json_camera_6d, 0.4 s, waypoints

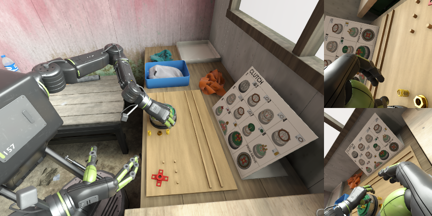R -132 130 453, 14 -60 79, 97 26 3, 96, tips 15 -12 123, 21 106 124, 4 106 125, -13 107 122, -28 104 102. L 21 73 772, 38 47 80, -77 -31 55, 26, tips 15 -26 124, 23 -67 125, 7 -67 125, -10 -41 66, -21 -39 60. Base. Camera 1477, -4 -73 -69
{"right": {"position": [-0.132, 0.130, 0.453], "rotation": [0.217, -0.760, -0.612, 0.967, 0.255, 0.025], "gripper": 0.096, "thumb": [0.015, -0.012, 0.123], "index": [0.021, 0.106, 0.124], "middle": [0.004, 0.106, 0.125], "ring": [-0.013, 0.107, 0.122], "little": [-0.028, 0.104, 0.102]}, "left": {"position": [0.021, 0.073, 0.772], "rotation": [-0.506, 0.827, -0.245, -0.775, -0.311, 0.550], "gripper": 0.026, "thumb": [0.015, -0.026, 0.124], "index": [0.023, -0.067, 0.125], "middle": [0.007, -0.067, 0.125], "ring": [-0.010, -0.041, 0.066], "little": [-0.021, -0.039, 0.060]}, "base": [0.000, 0.000, 0.000]}

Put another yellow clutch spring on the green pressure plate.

{"right": {"position": [-0.132, 0.129, 0.453], "rotation": [0.215, -0.761, -0.613, 0.967, 0.254, 0.025], "gripper": 0.096, "thumb": [0.015, -0.012, 0.123], "index": [0.021, 0.106, 0.124], "middle": [0.004, 0.106, 0.125], "ring": [-0.013, 0.107, 0.122], "little": [-0.028, 0.104, 0.102]}, "left": {"position": [0.027, 0.114, 0.814], "rotation": [-0.497, 0.833, -0.243, -0.779, -0.306, 0.548], "gripper": 0.026, "thumb": [0.015, -0.026, 0.124], "index": [0.023, -0.067, 0.125], "middle": [0.007, -0.068, 0.125], "ring": [-0.010, -0.041, 0.065], "little": [-0.021, -0.039, 0.060]}, "base": [0.000, 0.000, 0.000]}
